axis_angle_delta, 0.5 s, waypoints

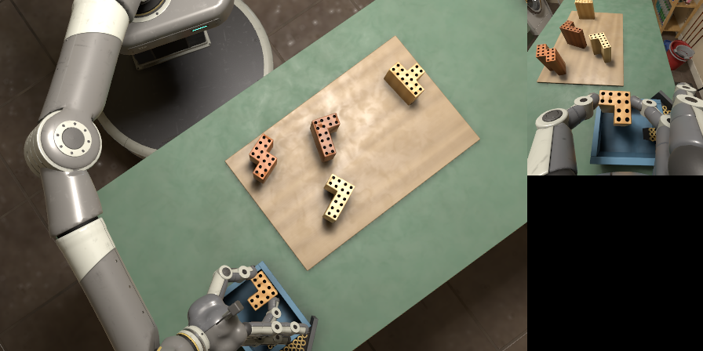R 715 32 135, -23 72 -66, 95 30 0, 48, tips 0 -38 176, 30 106 172, 0 34 178, -30 106 172. Base. Camera 675 68 1355, -14 4 -99, 33 94 -1

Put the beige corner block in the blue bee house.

position: -0.1 0.0 -1.1; rotation: -0.33 -0.94 0.00 0.5; gripper: 3.3; thumb: 0.0 2.7 -0.9; index: 0.0 0.2 -0.1; middle: 0.0 -4.0 -1.6; ring: 0.0 0.2 -0.1
base: 0.0 0.0 0.0
